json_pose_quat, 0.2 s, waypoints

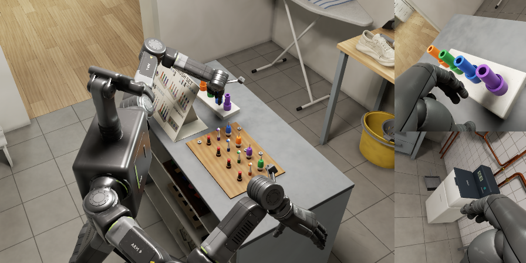R 559 -235 389, 0 0 -100, 100 0 0, 96, tips 15 -12 123, 21 106 124, 4 106 125, -13 107 122, -28 104 102. L 277 664 137, 0 2 -100, 21 -98 -2, 34, tips 15 -22 125, 24 -71 126, 7 -71 125, -10 -40 66, -21 -39 59. Base. Camera 383 -918 1398, -10 73 -68, 99 11 -3
{"right": {"position": [0.559, -0.235, 0.389], "rotation": [0.002, 0.707, 0.707, -0.001], "gripper": 0.096, "thumb": [0.015, -0.012, 0.123], "index": [0.021, 0.106, 0.124], "middle": [0.004, 0.106, 0.125], "ring": [-0.013, 0.107, 0.122], "little": [-0.028, 0.104, 0.102]}, "left": {"position": [0.277, 0.664, 0.137], "rotation": [0.010, -0.995, -0.103, 0.001], "gripper": 0.034, "thumb": [0.015, -0.022, 0.125], "index": [0.024, -0.071, 0.126], "middle": [0.007, -0.071, 0.125], "ring": [-0.010, -0.040, 0.066], "little": [-0.021, -0.039, 0.059]}, "base": [0.000, 0.000, 0.000]}

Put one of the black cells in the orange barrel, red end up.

{"right": {"rotation": [0.001, 0.707, 0.707, 0.000]}, "left": {"position": [0.275, 0.611, 0.130], "rotation": [0.005, -0.995, -0.099, 0.001], "thumb": [0.015, -0.023, 0.125], "little": [-0.022, -0.039, 0.059]}}
